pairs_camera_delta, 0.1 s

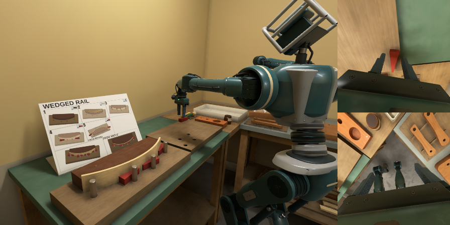R 561 -120 1201, -2 97 26, 94 -7 33, 110. L 89 13 1308, -1 97 25, -54 -22 81, 46. Base. Camera 437, 2 -97 -26

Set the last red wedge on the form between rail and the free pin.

R: position x=+0 y=+0 z=+0 | L: position x=-3 y=+11 z=+0 rotation rx=+0.0 ry=+0.2 rz=+0.3 | base forward=+0 left=+0 turn_left=+0.0
